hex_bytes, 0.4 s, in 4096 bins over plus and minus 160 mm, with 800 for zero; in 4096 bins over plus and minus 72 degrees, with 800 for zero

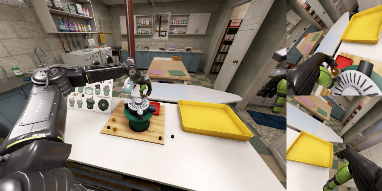R 470 215 290, 0 100 -1, 50 1 87, 96, tips 15 -12 123, 21 106 124, 4 106 125, -13 107 122, -28 104 102. L 13 344 532, -2 100 0, -71 -2 -70, 34, tips 15 -22 125, 24 -70 125, 6 -71 125, -10 -40 66, -21 -39 59. Base. Camera 1424, 0 55 84, 100 0 0

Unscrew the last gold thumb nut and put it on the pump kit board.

8008008008008008000008008008008008008008008008008008008008008008008027F27F580A7EFC31A5D800800800800800800800800800800800800800800800800800800
